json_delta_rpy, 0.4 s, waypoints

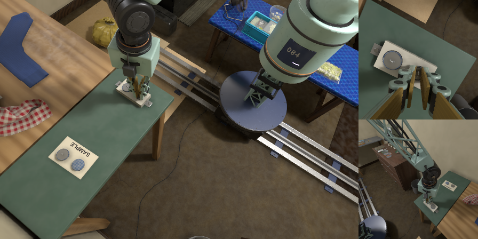R 720 -412 43, 0 0 -100, -34 94 0, 11. Camera 1026 -123 712, -41 -15 -90, -56 82 11

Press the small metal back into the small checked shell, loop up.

{"arm": {"position": {"x": 0.0, "y": 0.3, "z": 4.2}}}
